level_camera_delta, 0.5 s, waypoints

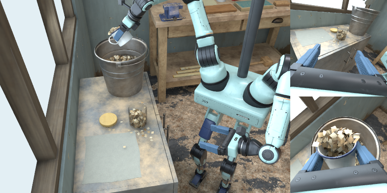R -139 602 1208, -55 80 23, 40 1 92, 81. L 225 787 684, -81 21 55, 56 1 83, 94. Camera 1748, -2 64 77, 100 3 0

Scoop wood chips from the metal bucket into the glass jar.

R540490390502502503490 L500500500500500500500
